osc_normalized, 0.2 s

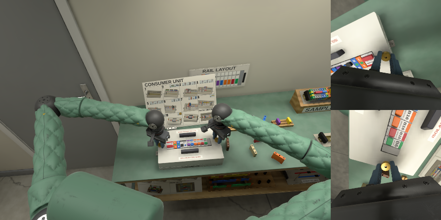R 631 -257 94, 0 0 -100, 72 69 0, 25. L 565 36 93, 0 0 -100, 36 93 0, 23. Camera 9 -181 992, 65 19 -73, 18 -98 -10

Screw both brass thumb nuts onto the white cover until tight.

[0.000, -0.004, -0.002, 0.000, 0.000, -0.641, 1.00, 0.000, 0.000, 0.000, -0.002, -0.010, -0.655, 1.00]
